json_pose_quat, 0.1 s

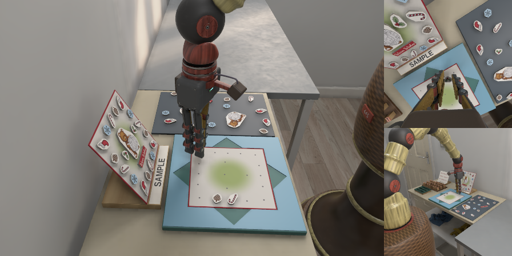R 678 226 62, 0 0 -100, -43 -90 0, 21. Camera 655 709 495, 6 -78 -63, -100 -8 0
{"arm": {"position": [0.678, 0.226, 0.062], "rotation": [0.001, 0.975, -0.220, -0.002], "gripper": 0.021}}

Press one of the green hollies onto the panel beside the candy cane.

{"arm": {"position": [0.660, 0.246, 0.061], "rotation": [0.001, 0.932, -0.362, -0.002], "gripper": 0.016}}
